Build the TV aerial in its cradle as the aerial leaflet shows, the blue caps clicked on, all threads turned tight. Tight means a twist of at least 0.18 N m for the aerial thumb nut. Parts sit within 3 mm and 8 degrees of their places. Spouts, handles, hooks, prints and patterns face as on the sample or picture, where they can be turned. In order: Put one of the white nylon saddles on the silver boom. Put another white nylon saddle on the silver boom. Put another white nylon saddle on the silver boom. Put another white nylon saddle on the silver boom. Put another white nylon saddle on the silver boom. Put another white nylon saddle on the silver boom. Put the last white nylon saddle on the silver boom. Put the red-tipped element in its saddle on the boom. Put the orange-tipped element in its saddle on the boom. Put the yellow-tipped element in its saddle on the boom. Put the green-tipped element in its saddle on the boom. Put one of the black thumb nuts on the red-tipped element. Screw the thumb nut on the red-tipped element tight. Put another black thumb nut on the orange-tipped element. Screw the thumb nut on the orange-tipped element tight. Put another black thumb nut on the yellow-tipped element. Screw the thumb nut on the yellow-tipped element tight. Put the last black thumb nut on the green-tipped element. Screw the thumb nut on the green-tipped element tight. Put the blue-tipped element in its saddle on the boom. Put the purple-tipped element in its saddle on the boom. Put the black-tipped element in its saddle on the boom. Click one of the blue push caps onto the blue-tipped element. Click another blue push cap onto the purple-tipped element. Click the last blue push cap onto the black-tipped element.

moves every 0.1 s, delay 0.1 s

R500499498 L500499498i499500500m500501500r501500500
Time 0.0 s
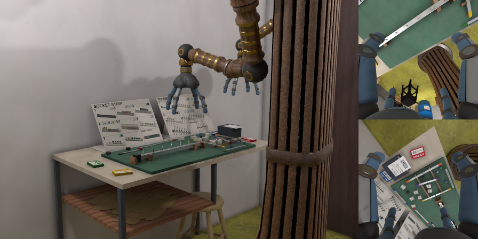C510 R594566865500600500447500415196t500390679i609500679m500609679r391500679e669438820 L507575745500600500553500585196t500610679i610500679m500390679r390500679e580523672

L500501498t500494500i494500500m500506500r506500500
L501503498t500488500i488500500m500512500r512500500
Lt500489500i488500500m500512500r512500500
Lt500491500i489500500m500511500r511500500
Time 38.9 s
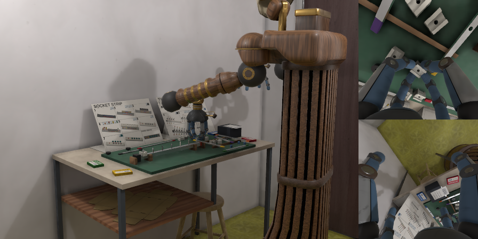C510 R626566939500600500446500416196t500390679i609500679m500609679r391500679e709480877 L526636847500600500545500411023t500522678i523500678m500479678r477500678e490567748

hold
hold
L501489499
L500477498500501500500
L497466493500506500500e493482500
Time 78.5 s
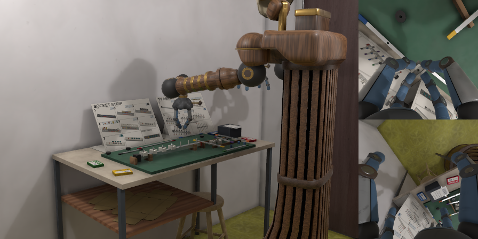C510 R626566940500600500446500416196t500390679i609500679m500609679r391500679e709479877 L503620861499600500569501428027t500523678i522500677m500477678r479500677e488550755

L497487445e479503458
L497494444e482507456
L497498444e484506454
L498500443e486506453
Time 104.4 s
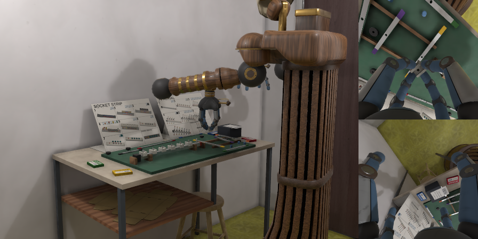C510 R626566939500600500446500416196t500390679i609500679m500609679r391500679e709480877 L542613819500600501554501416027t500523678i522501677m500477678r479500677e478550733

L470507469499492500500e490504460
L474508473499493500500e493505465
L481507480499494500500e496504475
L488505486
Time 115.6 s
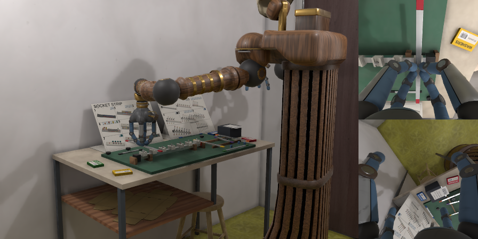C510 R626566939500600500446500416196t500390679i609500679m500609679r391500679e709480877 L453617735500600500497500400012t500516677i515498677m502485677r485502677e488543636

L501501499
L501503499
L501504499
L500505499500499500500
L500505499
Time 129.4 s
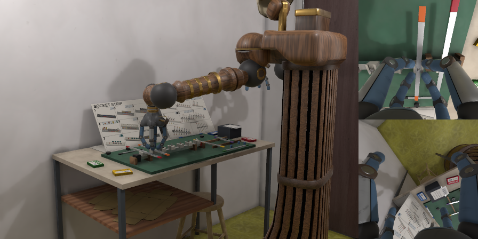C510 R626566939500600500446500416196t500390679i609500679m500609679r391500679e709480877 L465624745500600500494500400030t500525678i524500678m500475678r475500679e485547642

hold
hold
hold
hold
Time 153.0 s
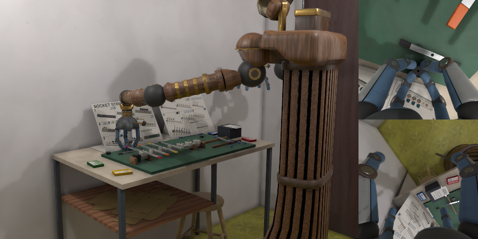C510 R626566939500600500446500416196t500390679i609500679m500609679r391500679e709480877 L426637792500600500535500406021t500521678i521501678m501480678r480500678e472553699

L502469496500495500500r515501492e497484497
L504461491500490500500e496480491
L508459480500487500500e497483479
L513465470500486500500e499488469
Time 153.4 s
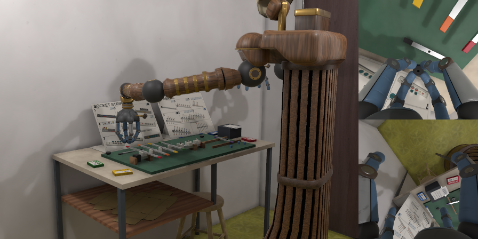C510 R626566940500600500446500416196t500390679i609500679m500609679r391500679e709480877 L427625790500600500542500409021t500521677i521501678m501480678r480500678e471547695

L516474462500486499500e501492464
L519482457500486499500e504497459
L520490455500486499500e507501456
L521496454500486499500e509502457
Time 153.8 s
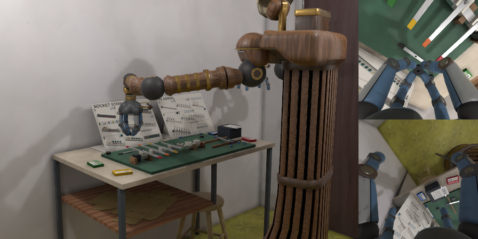C510 R626566939500600500446500416196t500390679i609500679m500609679r391500679e709480877 L433613778499600500559501419021t500521677i521501678m501480678r480500678e472543677

L521500454500486498500
L521502453500486498500i484498491m498514492
L521505453500486499500
L521507455499486499500e518507460
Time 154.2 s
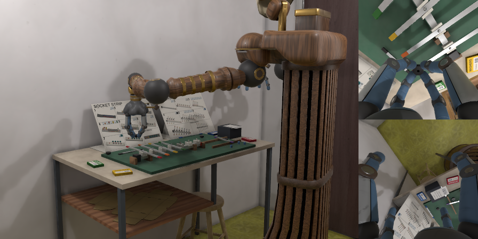C510 R626566939500600500446500416196t500390679i609500679m500609679r391500679e709480877 L442612758499600501575501433021t500521677i521501678m501480678r480500678e478545656

L518508460499487499500e517505466
L515508466500489499500e516507472
L511509475500493499500
L507507484499495499500
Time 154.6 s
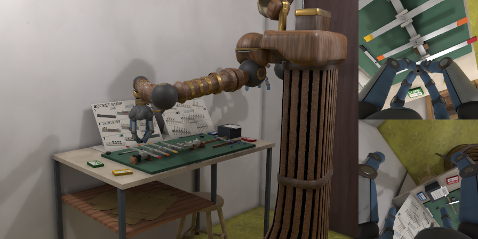C510 R626566939500600500446500416196t500390679i609500679m500609679r391500679e709480877 L451615739499600501587501452021t500521677i520500678m500480678r480500678e486549640

L504504492
L502501497
hold
hold
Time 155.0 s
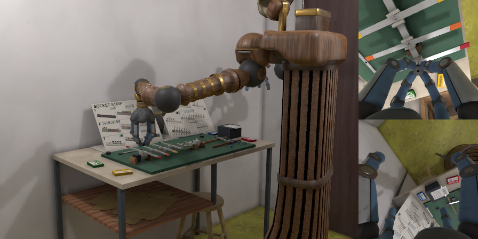C510 R626566939500600500446500416196t500390679i609500679m500609679r391500679e709480877 L453617735500600500590500456021t500521677i520500678m500480678r480500678e489550636

hold
L500502499
L500504499
L500505499
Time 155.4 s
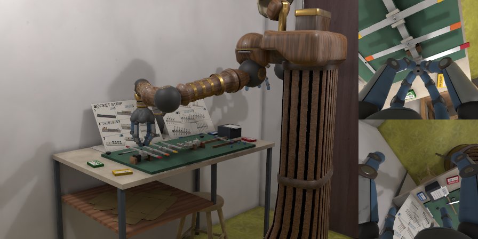C510 R626566939500600500446500416196t500390679i609500679m500609679r391500679e709480877 L453618735500600500590500456021t500521677i520500678m500480678r480500678e489550637

L500505499
L501506499
L501505499
L500505499
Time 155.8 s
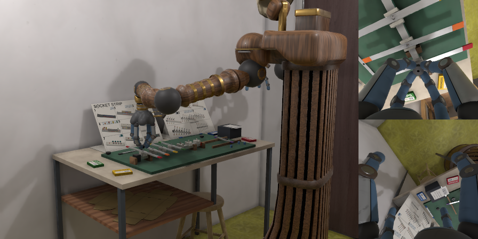C510 R626566939500600500446500416196t500390679i609500679m500609679r391500679e709480877 L453621735500600500590500455021t500521677i520500678m500480678r480500678e489552637

L500505499
L501505499
L501505499
L501504499
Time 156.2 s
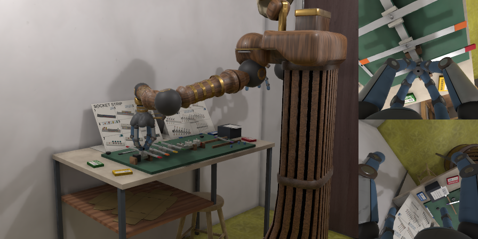C510 R626566939500600500446500416196t500390679i609500679m500609679r391500679e709480877 L453623735500600500590500455021t500520677i520500678m500480678r480500678e489553637

Lt500492496i487499493m499512494r513502493
L500500499t500491495i485499492m499515493r515502492
hold
hold
L501500499t500490495
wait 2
L501500500501520500500t500489494i483499491m499516491r517502491
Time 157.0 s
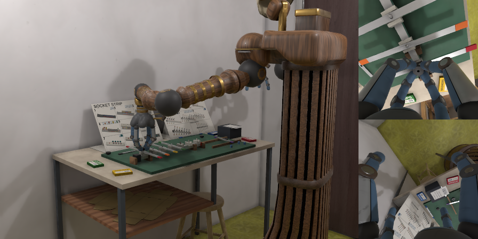C510 R626566939500600500446500416196t500390679i609500679m500609679r391500679e709480877 L453623735500600500590500455021t500521677i520500678m500480678r480500678e489554637

L501500500501539500500i482499490m499517490r518502490
L501500499500546500500e496487501
L501500499500547500500t500488493r519500489
L500500499500547500500
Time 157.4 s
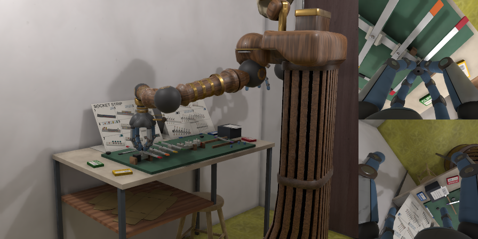C510 R626566939500600500446500416196t500390679i609500679m500609679r391500679e709480877 L453623735500600500552500414021t500521677i520500678m499480678r480501678e489551636

L500500499500546500500e497488501
L500500499500546500500
L501500499500546500500
L501499499500546500500e497490502
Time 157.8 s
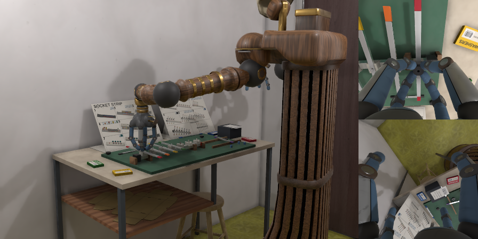C510 R626566939500600500446500416196t500390679i609500679m500609679r391500679e709480877 L453623735500600500492500400021t500520677i520500678m500480678r480500678e488545637

L500499499500547500500
L500500499500547500500e497491503
L501499499501546500500
L501499499501546500500e498491502
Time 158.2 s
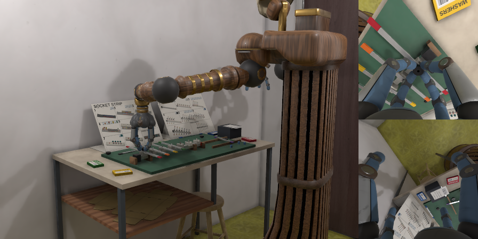C510 R626566939500600500446500416196t500390679i609500679m500609679r391500679e709480877 L453623735500600500423500437021t500520677i520500678m500480678r480500678e487541637

L501500499500546500500
L501499499500546500500
L501499499500547500500e498493502
L500499499500547500500
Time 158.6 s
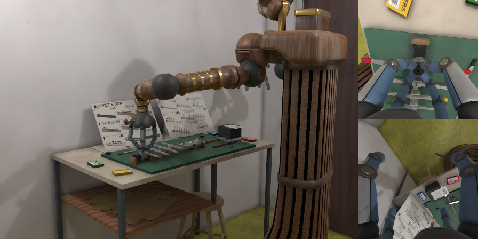C510 R626566939500600500446500416196t500390679i609500679m500609679r391500679e709480877 L453623735500600500400500493021t500521677i520500678m500480678r480500678e486538637

L501499499500546500500e498492502
L501499499501546500500t500492496i488500494m500512494r513500493
L501499499501547500500t500498499i496500498m500504498r504500498e499494501
L501499499500543500500t500501500i501500500m500499500r499500500
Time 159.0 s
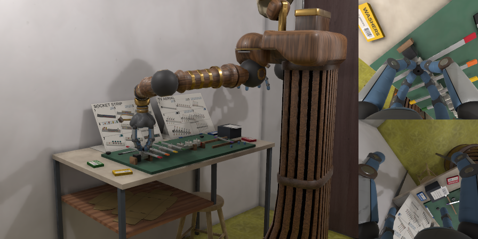C510 R626566939500600500446500416196t500390679i609500679m500609679r391500679e709480877 L453623735500600500420500560021t500520677i520500678m500480678r480500678e486535637

L500499499500527500500t500501500m500499500r499500500
Lt500501500i501500500m500498500r498500500
Lt500502499i502500499m500498499r498500499
L501499499t500504499i504500499m500496499r496500499
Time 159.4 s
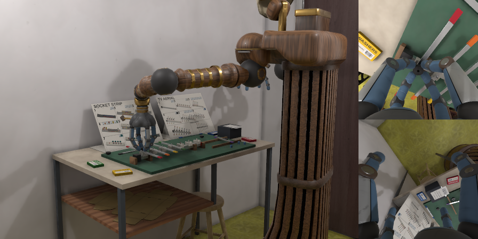C510 R626566939500600500446500416196t500390679i609500679m500609679r391500679e709480877 L453623735500600500452500588026t500523678i523500678m500477678r477500678e486533637

L501499499500498500500m500497500r497500500
L501499499500484500500t500502501i504500501m500496501r496500501e499501502
L500499499500465501500t500502501m500497501
L500498499500455501500t500502501i502500501e500504500
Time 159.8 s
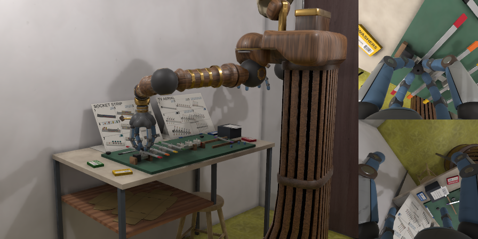C510 R626566939500600500446500416196t500390679i609500679m500609679r391500679e709480877 L453623735500600500437500578033t500527677i527500678m500474678r474500678e486533637

L501498499500453500500t500502501r498500501
L501498499500453500500e500505500
L500499499500453500500m500499500
L500499499500453500500
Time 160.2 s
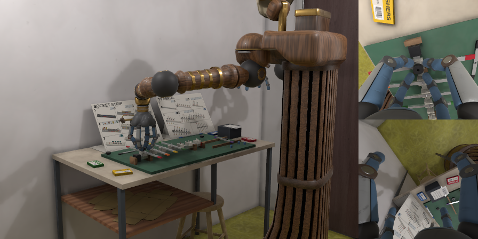C510 R626566939500600500446500416196t500390679i609500679m500609679r391500679e709480877 L453622735500600500401500517037t500529679i528500678m500472678r472500679e486535637

L501499499500453500500i501500500e500507501
L501500499500453500500
L501500499500453500500e500506501
L500500498500453500500
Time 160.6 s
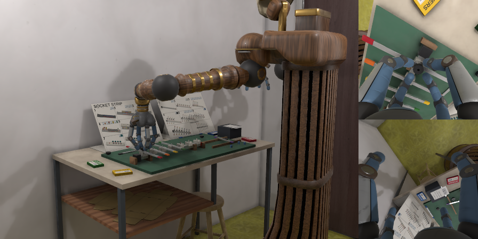C510 R626566939500600500446500416196t500390679i609500679m500609679r391500679e709480877 L453622735500600500415500447038t500529679i528500678m500472678r471500679e487539637

L500499499500454500500
L501499499500454500500e501509500
L501499499500453500500
L500500499500453500500e501509500
